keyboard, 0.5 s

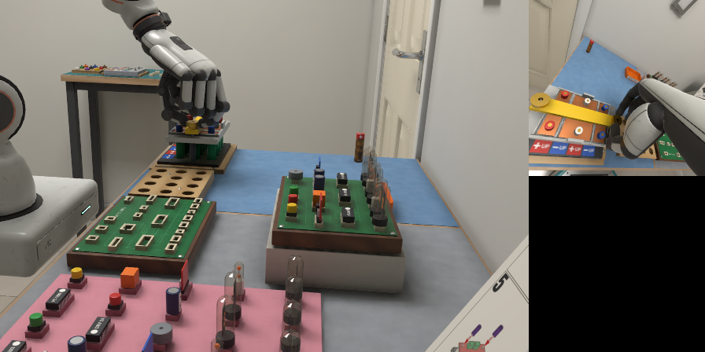R -135 251 1078, -1 100 -1, 92 1 -38, 9, tips 25 45 154, 25 89 156, 9 62 105, -14 57 93, -30 55 84. Base. Camera 338, 1 31 95, 100 -4 0

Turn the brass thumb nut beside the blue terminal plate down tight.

> e25 x9 thumb 1 4 -3 index 2 -6 -3 middle 0 0 -5 ring 0 1 -4 little 1 0 -3
